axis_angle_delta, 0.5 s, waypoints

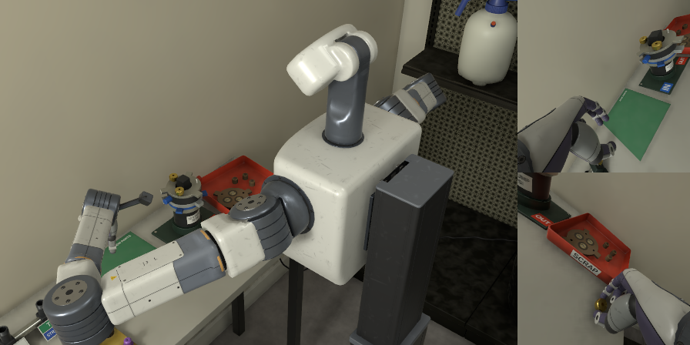R 410 -309 16, 0 0 -100, 100 -8 0, 11, tips 15 27 124, 15 64 126, 6 43 74, -10 40 66, -22 39 60. L 523 259 181, 0 0 -100, -91 41 0, 38, tips 15 -20 124, 24 -73 125, 6 -73 125, -10 -40 66, -22 -39 59. Base. Camera -473 859 1227, 52 -60 -61, -76 -65 -1

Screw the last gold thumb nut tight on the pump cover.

right position: 0.0 0.0 0.0; gripper: 0.0; thumb: 0.2 1.5 -0.4; index: 0.2 -1.5 -0.5; middle: 0.0 0.0 -0.5; ring: 0.0 0.0 -0.5; little: 0.1 0.1 -0.5
left position: 0.0 0.0 0.0; gripper: 3.8; thumb: 0.0 0.0 0.0; index: 0.0 -0.1 0.0; middle: 0.0 -0.1 0.0; ring: 0.0 0.0 0.0; little: 0.0 0.0 0.0
